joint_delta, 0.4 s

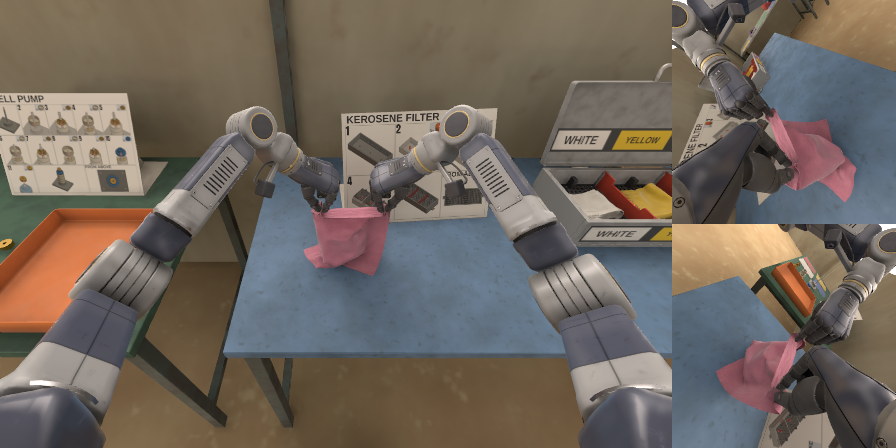R joints 23 70 -49 57 80 -85 -71, 620 -111 161, 21 0 -98, -1 100 0, 0, tips 14 39 125, 16 52 126, 7 45 63, -10 43 56, -22 42 51. L joints 14 72 -52 55 79 -80 -64, 620 30 160, 20 0 -98, 0 100 0, 0, tips 14 -38 125, 16 -53 126, 6 -45 63, -10 -43 56, -22 -41 51. Torso joints 553. Base. Head 0 45. Camera 116 0 616, 70 0 -71, 0 -100 0

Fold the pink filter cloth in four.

R499504501501500497503501t503527488i506474487m500500500r500500500l500500500 L501504502500501496501500t504473489i505527487m500500501r500500500l501501500 B500500500
